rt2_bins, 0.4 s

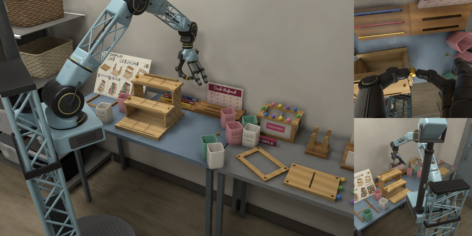R 778 171 248, -10 -12 -99, 32 -94 8, 14, tips 0 -21 157, 30 106 170, 0 16 160, -30 110 169. Base. Camera -137 -1249 1020, 43 74 -52, 85 -52 -3

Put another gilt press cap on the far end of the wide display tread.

0 78 125 144 129 128 130 255 128 128 128 128 128 128 128 128 128 128 128 128 128 128 128
